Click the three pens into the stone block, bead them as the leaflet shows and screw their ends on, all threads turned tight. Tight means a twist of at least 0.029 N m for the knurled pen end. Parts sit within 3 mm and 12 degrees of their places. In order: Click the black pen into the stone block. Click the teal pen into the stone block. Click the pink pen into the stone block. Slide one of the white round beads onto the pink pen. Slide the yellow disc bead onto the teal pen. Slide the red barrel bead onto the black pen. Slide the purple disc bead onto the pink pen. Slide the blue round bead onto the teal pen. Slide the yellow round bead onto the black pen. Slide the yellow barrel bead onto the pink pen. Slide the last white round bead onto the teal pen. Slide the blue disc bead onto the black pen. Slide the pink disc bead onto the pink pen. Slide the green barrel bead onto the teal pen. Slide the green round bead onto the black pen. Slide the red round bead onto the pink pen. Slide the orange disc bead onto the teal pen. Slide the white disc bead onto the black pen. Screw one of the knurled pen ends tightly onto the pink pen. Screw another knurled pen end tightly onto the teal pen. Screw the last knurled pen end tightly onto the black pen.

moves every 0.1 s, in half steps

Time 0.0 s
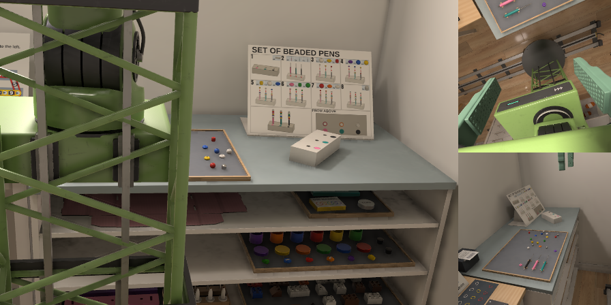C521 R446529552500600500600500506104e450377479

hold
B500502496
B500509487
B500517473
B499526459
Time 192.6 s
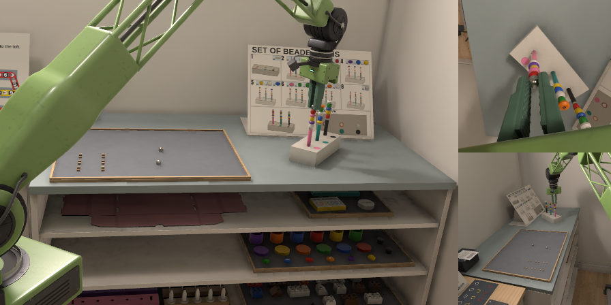C521 R569613627500600500450500587012e495504551

R500500500500574500500
R500500500500582500500
R500500500500582500500
R500500500500584500500
R500500500500584500500
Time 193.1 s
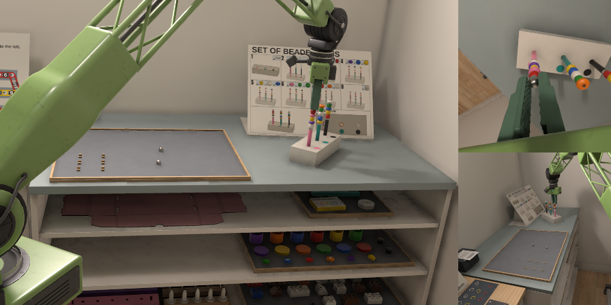C521 R569613627500600500512500599012e495504551

R498500501500582500500
R498500501500582500500
R500500500501584502500
R500500500501584502500
R498500501500582500500
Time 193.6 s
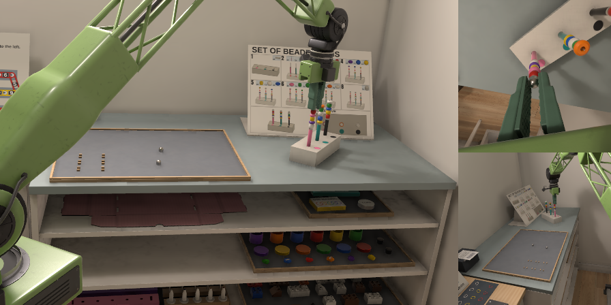C521 R569613627500600500583500556012e495504551

R498500501500582500500
R498500501502584499500
R500500503500584500500
R500500503500582500500
R501500502500582500500
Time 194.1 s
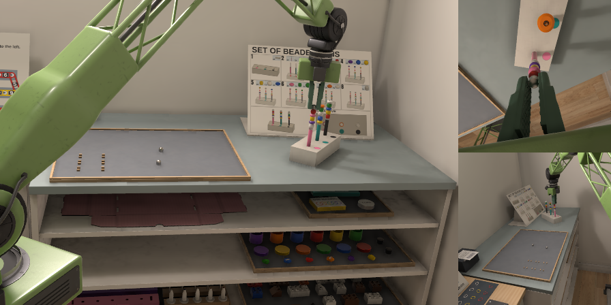C521 R569613627500600500599500483012e495504551

R498500501502584499500
R500500503500584500500
R501500502501584502500
R501500502501582502500
R500500500502582499500
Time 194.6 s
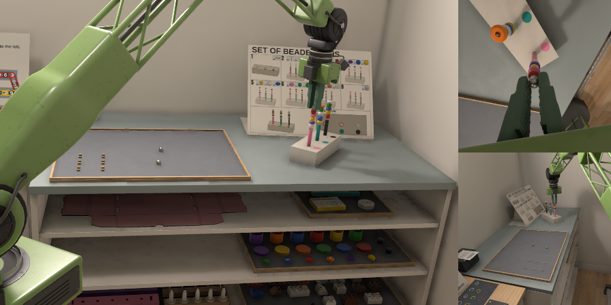C521 R569613627499600500559500419012e495504551

R500500503500584500500
R500500503500584500500
R501500502500582500500
R501500502500582500500
R501500502500584500500
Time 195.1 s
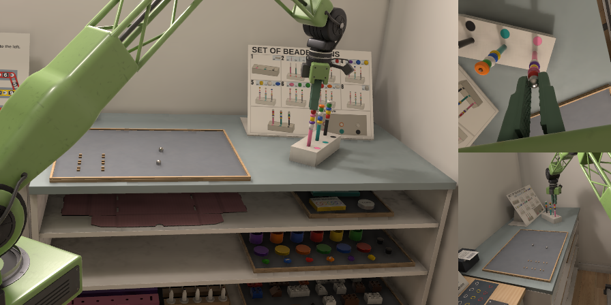C521 R569613627500600500486500401012e495504551

R501500502500584500500
R501500502502582499500
R501500502502582499500
R501500502500584500500
R503500500500584500500
